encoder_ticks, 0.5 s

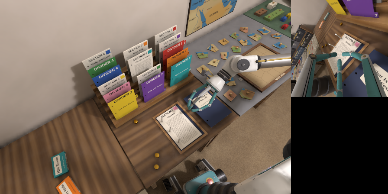R joints 78 65 -91 126 120 -43 113, 424 -46 854, -12 80 -59, 21 -56 -80, 20, tips 0 -16 200, 14 8 199, -14 8 200. Torso joints 302. Base. Camera 125 276 1607, 52 -15 -84, -41 -91 -9
2938,2789,1011,3477,3412,1553,3333,20,0,-16,200,14,8,199,-14,8,200,302,0,0,2048

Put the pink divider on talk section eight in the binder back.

3046,2645,1071,3502,3243,1539,3236,20,0,-16,199,15,8,199,-14,8,200,302,0,0,2048
